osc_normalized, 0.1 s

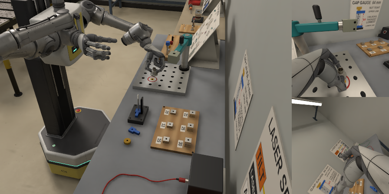R 493 -406 1188, 99 12 -3, 13 -99 8, 104, tips 9 -10 133, 25 112 135, 7 113 135, -11 113 131. L 610 -120 914, 2 -51 -86, -100 -5 1, 11, tips 16 -29 122, 19 -66 124, 7 -49 68, -12 -47 60. Base. Camera 841 -1266 1621, -19 78 -60, 97 24 0

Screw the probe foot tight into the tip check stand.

[0.000, 0.000, 0.000, 0.000, 0.000, 0.000, -1.00, 0.000, 0.000, 0.000, 0.000, 0.000, 0.000, 0.000, 0.000, 0.000, 0.000, 0.000, 0.000, 0.000, 0.000, 0.000, 0.000, 0.000, 0.000, 1.00, 0.000, 0.000, 0.000, 0.000, 0.000, 0.000, 0.000, 0.000, 0.000, 0.000, 0.000, 0.000, 0.000, 0.000, 0.000]
